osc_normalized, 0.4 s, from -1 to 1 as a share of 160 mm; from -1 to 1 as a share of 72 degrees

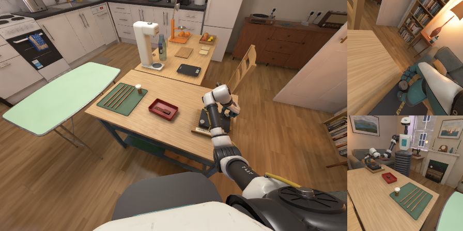R 488 -425 837, 0 0 -100, -13 -99 0, 32, tips 16 22 124, 25 69 126, 6 70 126, -10 41 58, -22 41 52. Base. Head -9 50. Camera 91 -15 1424, 60 -9 -80, -15 -99 0

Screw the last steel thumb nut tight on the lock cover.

[-0.002, -0.002, 0.001, 0.004, 0.000, 0.695, 0.30, 0.000, 0.000, 0.000, -0.007, -0.015, 0.001, 0.000, -0.008, 0.000, 0.000, -0.003, 0.028, 0.000, -0.004, 0.030, 0.000, 0.000, 0.000, 0.000, 0.000]
